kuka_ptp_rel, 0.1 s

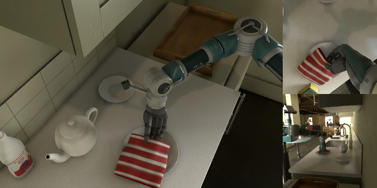R joints 96 38 -105 97 -78 71 -50, 521 -37 59, -20 71 -68, 17 -65 -74, 13, tips 16 31 124, 21 59 125, 4 59 124, -12 56 121, -27 57 109. Torso joints 720. Camera 296 398 869, 32 -56 -76, -87 -49 -1

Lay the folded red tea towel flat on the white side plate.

PTP_REL {A1 -0.39, A2 0.52, A3 -0.12, A4 -0.23, A5 -0.22, A6 -0.19, A7 -0.74}
GRIP(0.1)
